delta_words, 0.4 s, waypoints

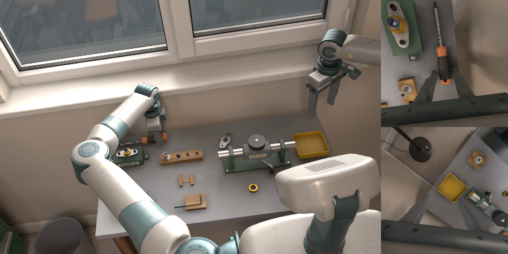R 332 969 908, 1 100 0, -82 0 -57, 80. L -251 1127 965, -1 99 12, -9 -12 99, 44. Base. Camera 1151, -9 74 66, 99 11 0

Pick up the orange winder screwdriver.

R right 1 tipleft 1 L down 6 tipaway 0 B500500500
